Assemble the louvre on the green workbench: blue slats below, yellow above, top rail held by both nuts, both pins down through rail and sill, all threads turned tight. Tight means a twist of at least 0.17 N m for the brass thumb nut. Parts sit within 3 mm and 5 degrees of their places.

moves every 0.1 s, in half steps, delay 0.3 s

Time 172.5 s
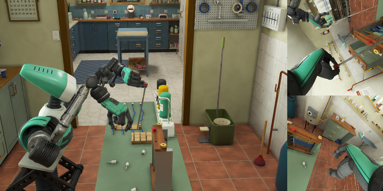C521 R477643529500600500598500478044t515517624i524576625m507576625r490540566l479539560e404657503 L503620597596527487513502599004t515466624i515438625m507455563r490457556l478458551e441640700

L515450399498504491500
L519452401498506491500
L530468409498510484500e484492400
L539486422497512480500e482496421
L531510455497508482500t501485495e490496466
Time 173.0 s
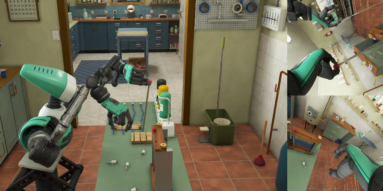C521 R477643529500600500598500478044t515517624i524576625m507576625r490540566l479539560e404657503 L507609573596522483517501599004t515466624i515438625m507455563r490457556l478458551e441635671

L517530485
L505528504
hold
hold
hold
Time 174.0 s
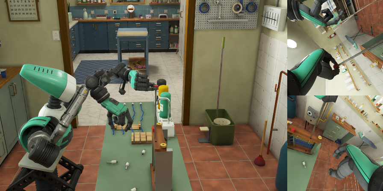C521 R477643529500600500598500478044t515517624i524576625m507576625r490540566l479539560e404657503 L513611559597511477523501597004t515466624i515438625m507455563r490457556l478458551e439635663

hold
hold
hold
L500502500
L502504499
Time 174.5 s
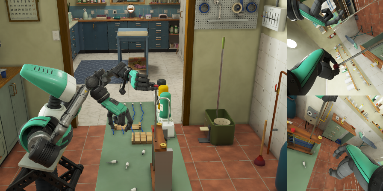C521 R477643529500600500598500478044t515517624i524576625m507576625r490540566l479539560e404657503 L513611559597511477523501597004t515466624i515438625m507455563r490457556l478458551e439635663

L505504496
L505506496
L502510496
L500512500
L498512501
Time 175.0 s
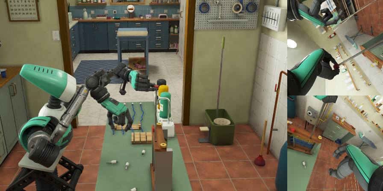C521 R477643529500600500598500478044t515517624i524576625m507576625r490540566l479539560e404657503 L514612558597511477523501597004t515466624i515438625m507455563r490457556l478458551e440636663

L500512503
L500512500
L500510500
L500506500
hold
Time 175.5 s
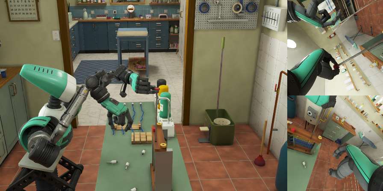C521 R477643529500600500598500478044t515517624i524576625m507576625r490540566l479539560e404657503 L514615558597511477523501597004t515466624i515438625m507455563r490457556l478458551e441637664

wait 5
L497498500
hold
hold
hold
L500516500
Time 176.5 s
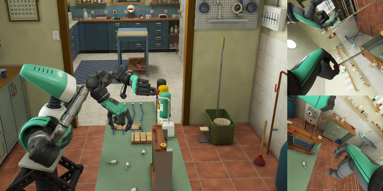C521 R477643529500600500598500478044t515517624i524576625m507576625r490540566l479539560e404657503 L514616558597511477523501597004t515466624i515438625m507455563r490457556l478458551e441637664

L501536502
L502562503e510508527
L501578504499500498500
L500590503
L500594503
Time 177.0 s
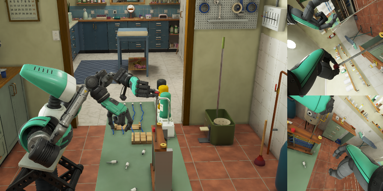C521 R477643529500600500598500478044t515517624i524576625m507576625r490540566l479539560e404657503 L514621558597511477523501597004t515466624i515438625m507455563r490457556l478458551e442638667

L501596502
L501594502
L498594501
L498592504499500498500
L497590502
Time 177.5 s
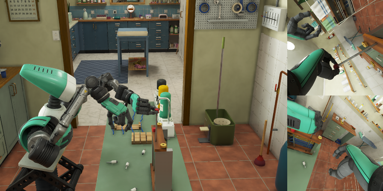C521 R477643529500600500598500478044t515517624i524576625m507576625r490540566l479539560e403657503 L514644559597510477523501597004t515466624i515438625m507455563r490457556l478458551e449649673

L496586501
L496570501
L497550500
L497526500
hold
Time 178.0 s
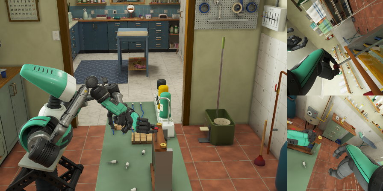C521 R477643529500600500598500478044t515517624i524576625m507576625r490540566l479539560e403657503 L513667559597509477523502597004t515466624i515438625m507455563r490457556l478458551e454666676

hold
hold
L500506500
L500512500
L500514500
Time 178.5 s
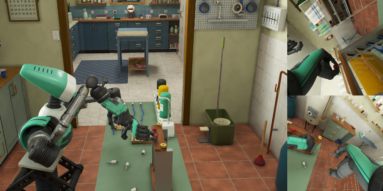C521 R477643529500600500598500478044t515517624i524576625m507576625r490540566l479539560e403657503 L513672559597509477523502597004t515466624i515438625m507455563r490457556l478458551e455668676

L498510501
L498506501t501486495i503516494
hold
hold
hold
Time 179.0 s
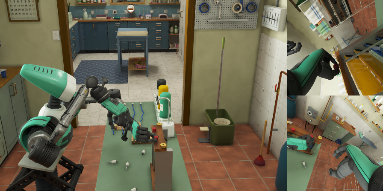C521 R477643529500600500598500478044t515517624i524576625m507576625r490540566l479539560e403657503 L513675559597509477523501597004t515466624i515438625m507455563r490457556l478458551e455670676

L500506500
L500512500
hold
hold
hold
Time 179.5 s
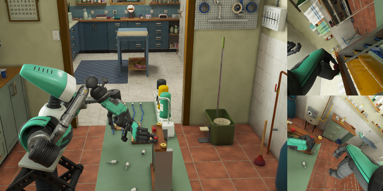C521 R477643529500600500598500478044t515517624i524576625m507576625r490540566l479539560e403657503 L513676559597509477523502597005t515466624i516438624m507455563r490457556l478458551e455671676

R508502504500494500500t500502500 Lt500492498i501508498
R519508509500486500500t500507500i499497500m500497500r500500498l500500499 L500500500502500499500t500499500i500501500
R534514512500476500500t500502500i500499500m500499500r500500499l500500499 Lt500501500i500499500
R545518517500470500500t500507499i500496500m500496499r500500499 L500500500500500500500t500502500i500499500
R550522520500466500500t500498500i500500501m500499500r500500501l500500501 Lt500502500i500498500
R551522522500464500500 L498498501t500502500i500498500e500496503
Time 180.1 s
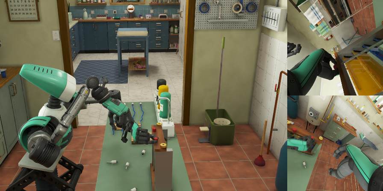C521 R479644530500600500599500484039t515521624i523575625m507575625r490540566l479539559e405658503 L513676559597509477523501597006t515467624i516437625m507455563r490457556l478458551e455672676

R551522519500462500500i500501500 L485486503t500502500i500497500e499486508
R551522519500462500500 L472474509t500504500m500501504r500502504l500502503e497480517
R553522521499464498500 L460466527499500498500t500504500m500501506r500501504l500501503e497476532
R551522522499464498500 L456468548i499499500r500502507l500501503
R551522522502464499500 L459486575t500502500m499500506l501502504
